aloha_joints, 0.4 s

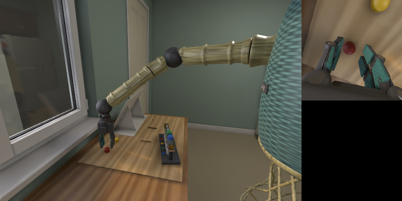R joints 89 15 52 65 -73 -55 -68, 884 -69 61, 0 0 -100, -92 -40 0, 47. Torso joints 825. Base. Camera 332 539 563, 39 -88 -28, -91 -41 1
[1.549, 0.261, 0.907, 1.140, -1.273, -0.965, -1.193, 0.42, 0.825, 0.000, 0.000, 0.000]

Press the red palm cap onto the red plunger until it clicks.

[1.545, 0.259, 0.907, 1.136, -1.272, -0.964, -1.194, 0.42, 0.825, 0.000, 0.000, 0.000]
